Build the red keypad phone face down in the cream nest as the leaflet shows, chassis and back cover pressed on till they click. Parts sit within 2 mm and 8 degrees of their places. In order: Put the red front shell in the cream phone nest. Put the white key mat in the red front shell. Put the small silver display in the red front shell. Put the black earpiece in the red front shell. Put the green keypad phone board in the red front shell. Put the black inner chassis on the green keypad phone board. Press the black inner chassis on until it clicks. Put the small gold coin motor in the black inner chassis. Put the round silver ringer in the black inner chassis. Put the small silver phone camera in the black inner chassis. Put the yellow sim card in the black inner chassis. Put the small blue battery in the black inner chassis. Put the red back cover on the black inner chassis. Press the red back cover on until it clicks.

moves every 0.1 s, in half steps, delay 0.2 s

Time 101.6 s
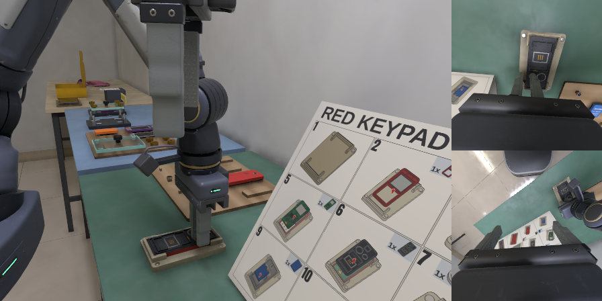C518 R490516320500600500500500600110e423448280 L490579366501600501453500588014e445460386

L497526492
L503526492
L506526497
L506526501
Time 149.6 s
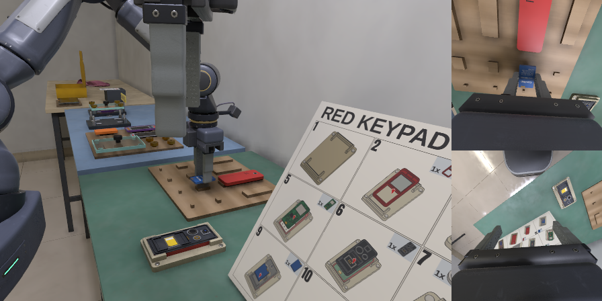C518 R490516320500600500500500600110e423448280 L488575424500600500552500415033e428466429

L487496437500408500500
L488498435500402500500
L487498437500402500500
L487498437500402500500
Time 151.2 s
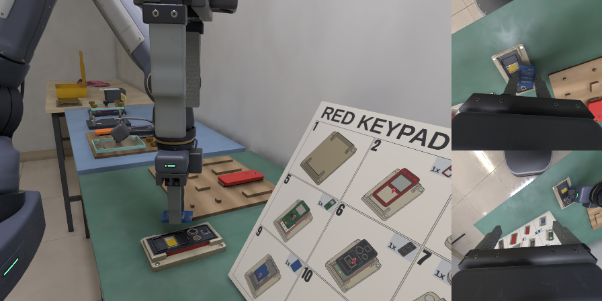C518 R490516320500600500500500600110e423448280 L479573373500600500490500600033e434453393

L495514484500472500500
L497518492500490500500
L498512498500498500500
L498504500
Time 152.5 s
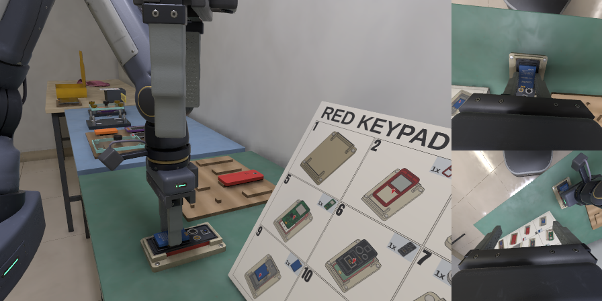C518 R490516320500600500500500600110e423448280 L478578366500600500454500589033e438455385

hold
L498498500
hold
hold
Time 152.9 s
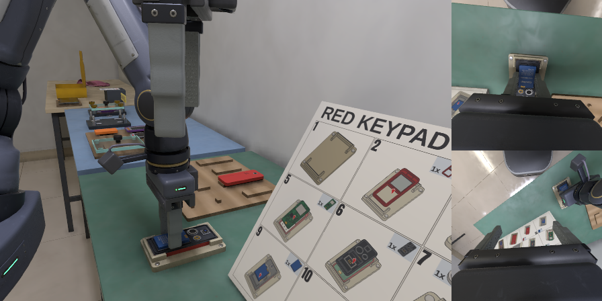C518 R490516320500600500500500600110e423448280 L478579366501600500454500589033e439455384

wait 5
L500500502
hold
hold
L496502500
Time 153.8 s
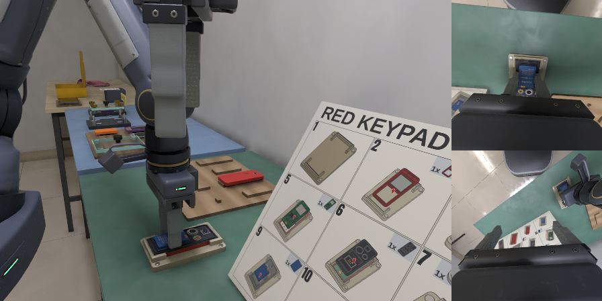C518 R490516320500600500500500600110e423448280 L478579366500600500454500589033e439455385

hold
L496502498
L498500496
L500502496
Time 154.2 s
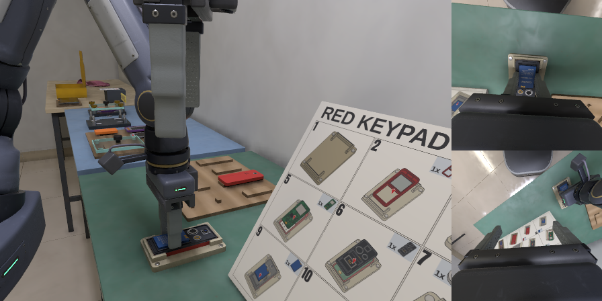C518 R490516320500600500500500600110e423448280 L478580366500600500454500589033e439455384

L502502498
L502502500
hold
L500502500
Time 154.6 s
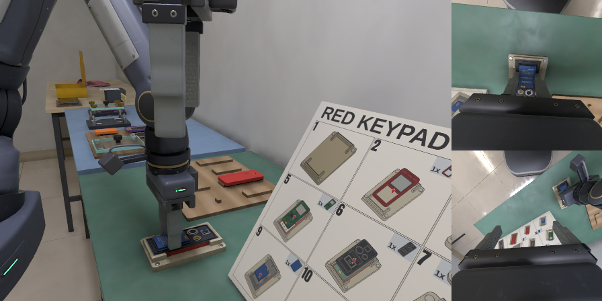C518 R490516320500600500500500600110e423448280 L478580366500600500454500589033e439455384

hold
hold
L498498500500500500500
hold
hold
hold
L498500500500500500505
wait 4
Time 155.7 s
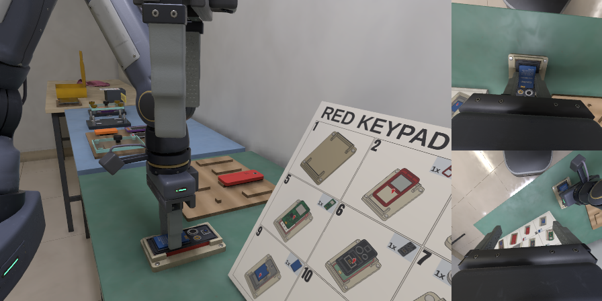C518 R490516320500600500500500600110e423448280 L478580366500600500454500589033e439455384

L500498500
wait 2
L498486500
L500472504500498498500
L506464519
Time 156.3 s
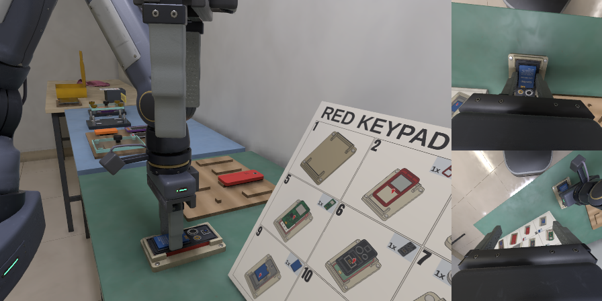C518 R490516320500600500500500600110e423448280 L478580366500600500454500589038e439455384

L515466535500500500524
L527476557
L534490575
L542498592
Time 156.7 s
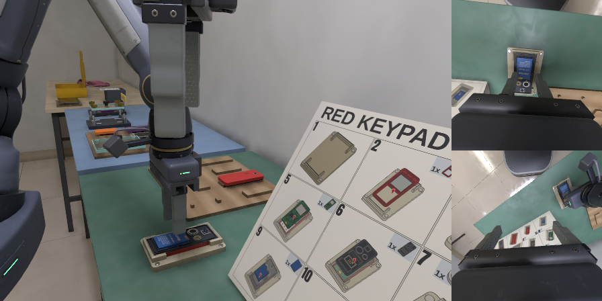C518 R490516320500600500500500600110e423448280 L480573370500600500453500589038e435453388

L546500600
L547500602
L547498602
L547498604
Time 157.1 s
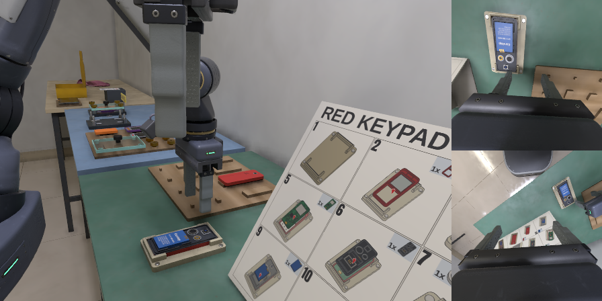C518 R490516320500600500500500600110e423448280 L489572389500600500454500589062e437455397

L547500604
L549498605
L548498600
L544498592
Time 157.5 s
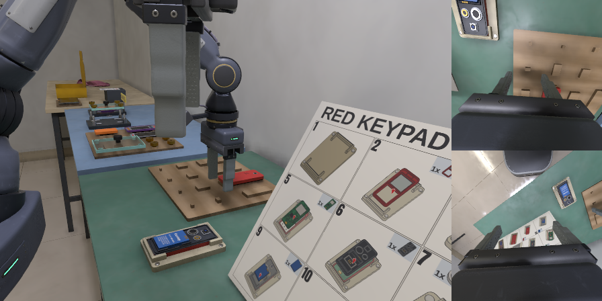C518 R490516320500600500500500600110e423448280 L499572411500600500454500589062e441461406

L535500577502502498500
L527500561
L520504544
L510510523500500500500
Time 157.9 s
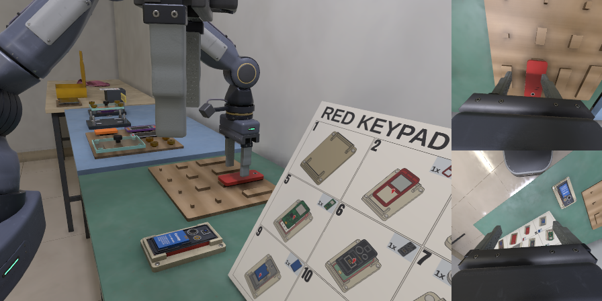C518 R490516320500600500500500600110e423448280 L509572431500600500454500589062e447469413

L503516508
L500510500
hold
hold
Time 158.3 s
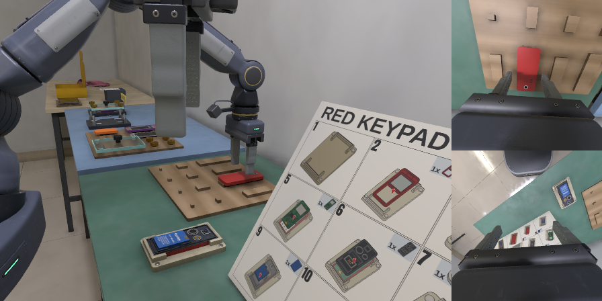C518 R490516320500600500500500600110e423448280 L512575438500600500454500589062e450473415

L498508498
L496520498500498500500
L496524500
L498518500
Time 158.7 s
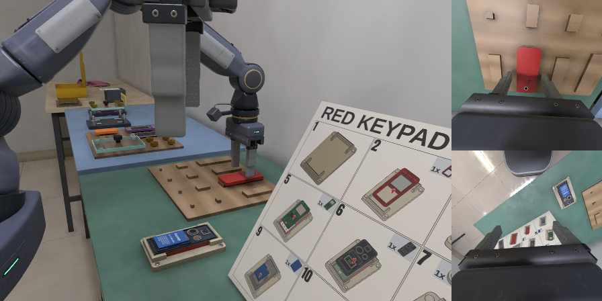C518 R490516320500600500500500600110e423448280 L512577438500600500454500589062e450474416

hold
hold
L498498498
L498498498500500498485
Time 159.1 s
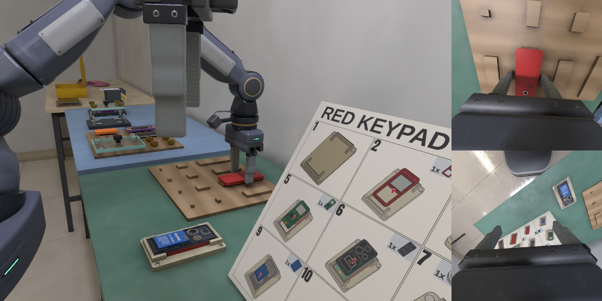C518 R490516320500600500500500600110e423448280 L512580438500600500454500589062e452476416

hold
L498498498500500500500
L498498498
hold
hold
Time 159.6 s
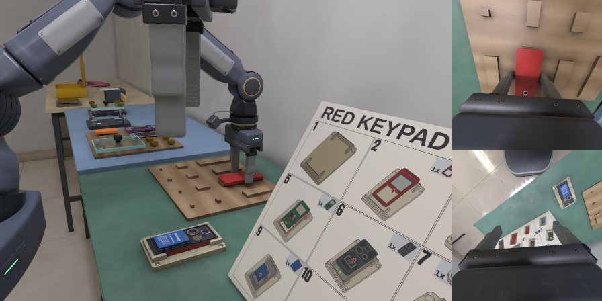C518 R490516320500600500500500600110e423448280 L512580438500600500454500589054e452475416

hold
L498498500500500500497
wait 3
L498482496
L495466492
L488462475
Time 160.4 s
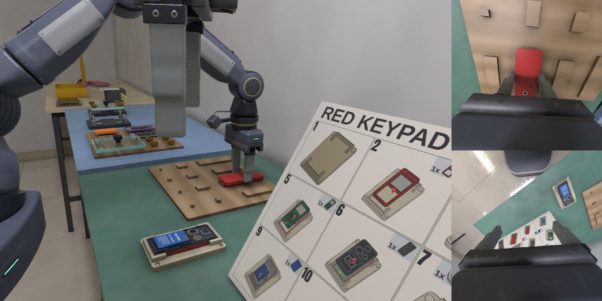C518 R490516320500600500500500600110e423448280 L512580438500600500454500589049e452476416

L480468454
L470482429
L460492406
L453498392
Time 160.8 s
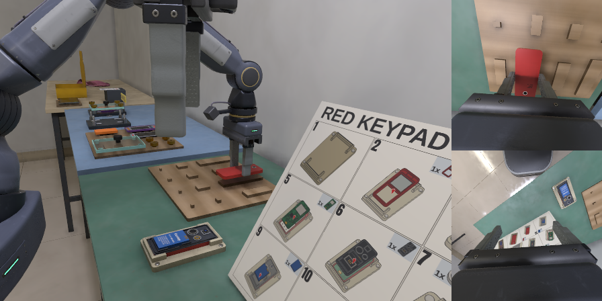C518 R490516320500600500500500600110e423448280 L510574433500600500454500589049e448470413

L452498385
L450498383
L448498381
L450498385
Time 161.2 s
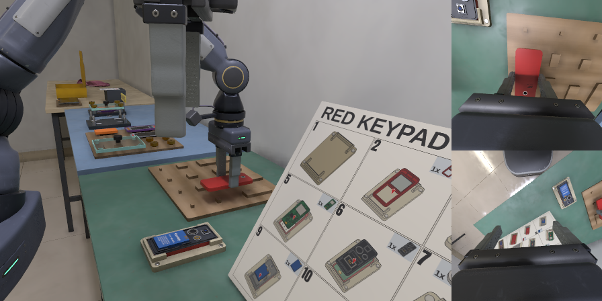C518 R490516320500600500500500600110e423448280 L501573411500600500454500589049e443462405

L452498387
L455498394
L460498408
L468502427
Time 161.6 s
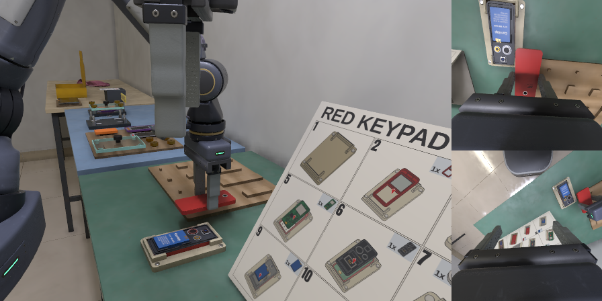C518 R490516320500600500500500600110e423448280 L490573386500600500453500589049e438456395

L477508446
L487514469
L493518487
L498512498
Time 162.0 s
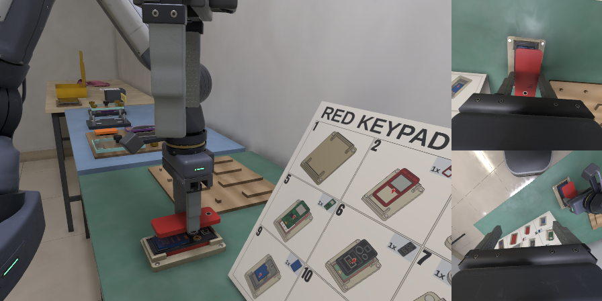C518 R490516320500600500500500600110e423448280 L484574370500600500454500589049e437454387

L498504500
hold
hold
L498500500
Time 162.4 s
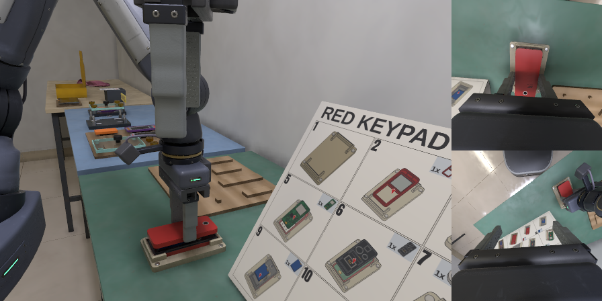C518 R490516320500600500500500600110e423448280 L483577369500600500453500589049e439455386

L498504502
L498508502
L498510500
L498508500
L498506500
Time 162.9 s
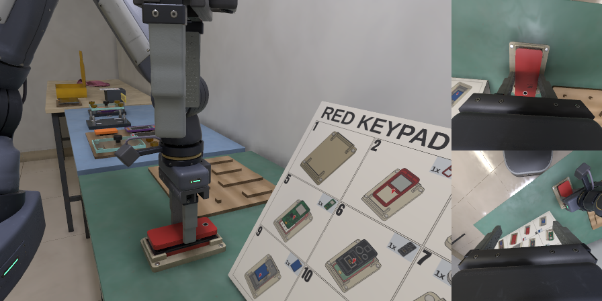C518 R490516320500600500500500600110e423448280 L483578369500600500454500589049e440456386

L498504500
hold
hold
hold
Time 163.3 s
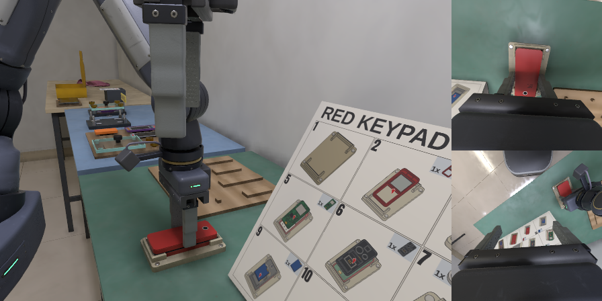C518 R490516320500600500500500600110e423448280 L483579369500600500454500589049e441456385

L500500500500500500505
hold
hold
L498500500
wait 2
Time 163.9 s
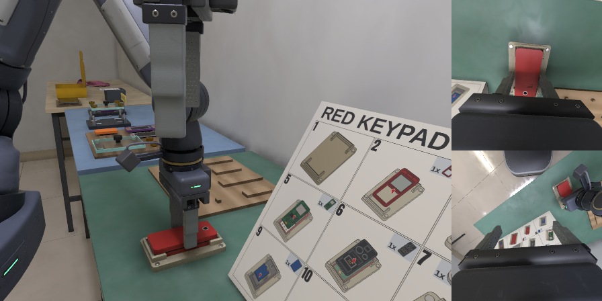C518 R490516320500600500500500600110e423448280 L483580369500600500454500589054e441457385

L498494500
L498488500
L498486500
L498488498
hold
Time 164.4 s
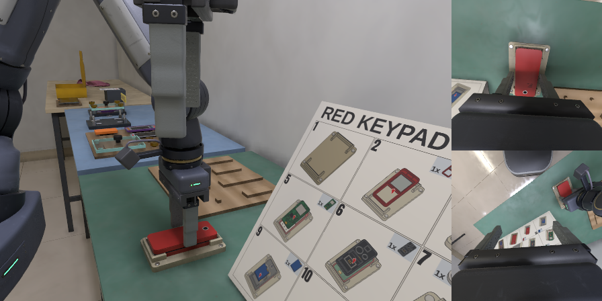C518 R490516320500600500500500600110e423448280 L483578369500600500454500589054e440456385

hold
L498498500500500500476
hold
hold
hold
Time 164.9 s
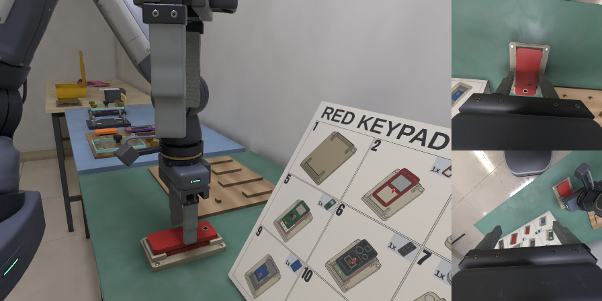C518 R490516320500600500500500600110e423448280 L483577369500600500454500589054e439455386

hold
hold
hold
L498502500
L498504500
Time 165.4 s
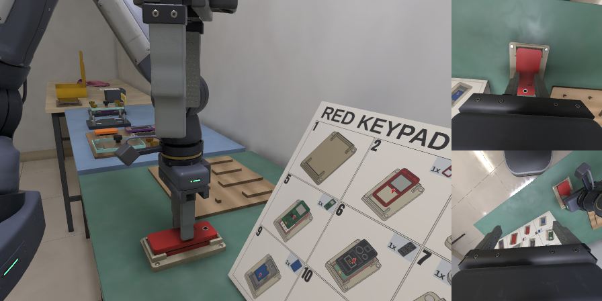C518 R490516320500600500500500600110e423448280 L483577369500600500454500589030e439455386

L498506500
L498506500
L498508500
L498510500
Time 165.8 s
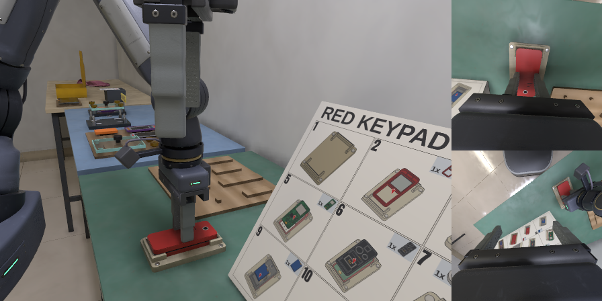C518 R490516320500600500500500600110e423448280 L483578369500600500454500589030e440456385

L498512500
L498516500
hold
hold
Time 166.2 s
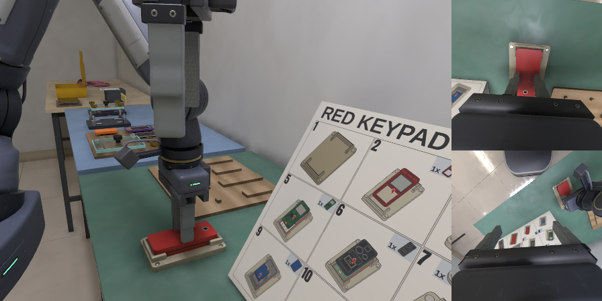C518 R490516320500600500500500600110e423447280 L483579369500600500453500588030e440456385

L500504500
L498494500
L498478500
L498460500
L498438498
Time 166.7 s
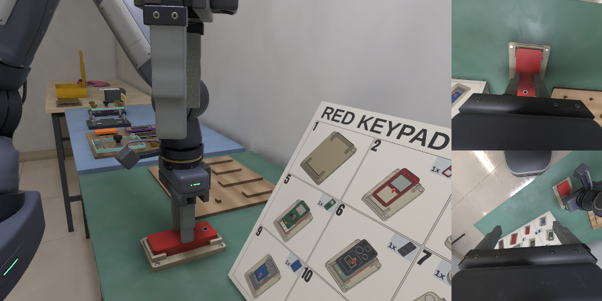C518 R490517320500600500500500600110e423448280 L483578369500600500453500588030e440456385

L496420498500500500540
L488418495500500500540
L477426488500500500540
L460452478500500500540
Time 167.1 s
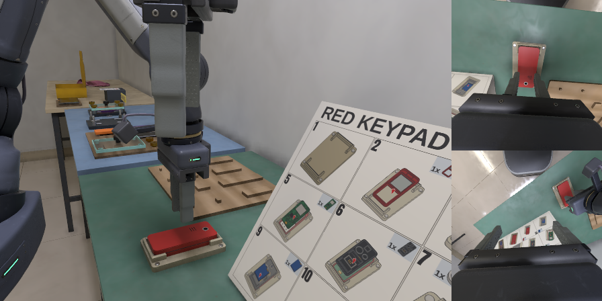C518 R490516320500600500500500600110e423448280 L483566369500600500453500589030e432451389

L450476474500500500540
L456490478502500500540
L471496485500500500540
L487500493
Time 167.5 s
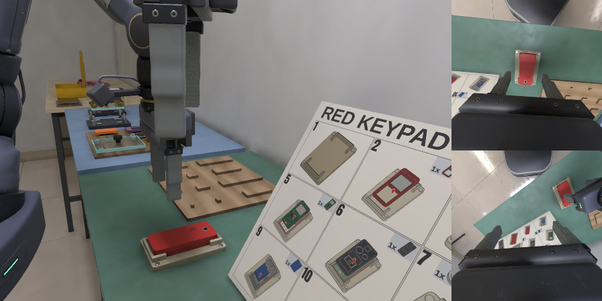C518 R490516320500600500500500600110e423448280 L475555365500600500454500589070e421447392

L494500497
hold
hold
hold
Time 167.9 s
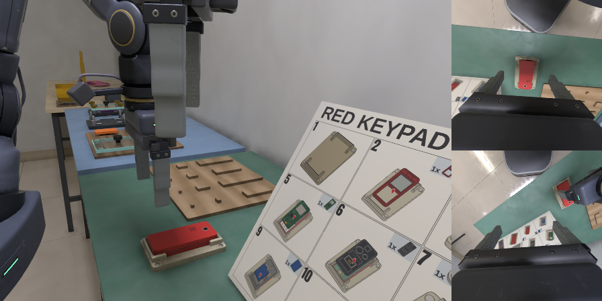C518 R490516320500600500500500600110e423448280 L472555363500600500454500589103e418447392

hold
hold
hold
hold
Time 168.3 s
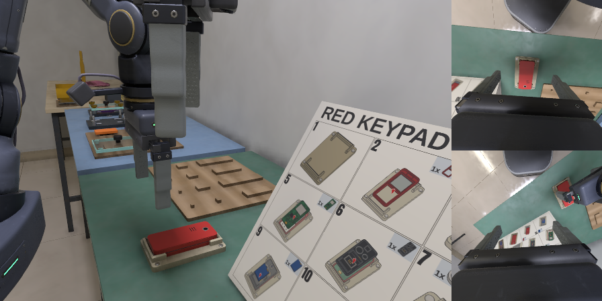C518 R490516320500600500500500600110e423448280 L472555363500600500454500589110e418447392

hold
hold
hold
hold
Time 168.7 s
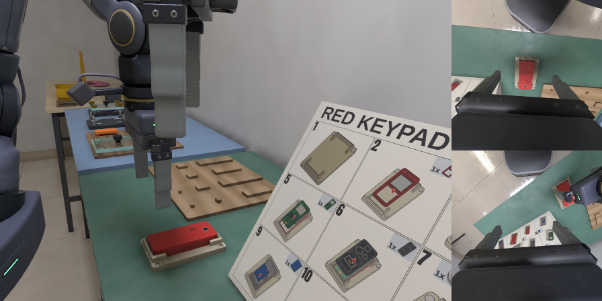C518 R490516320500600500500500600110e423448280 L472555363500600500454500589110e418447392

done
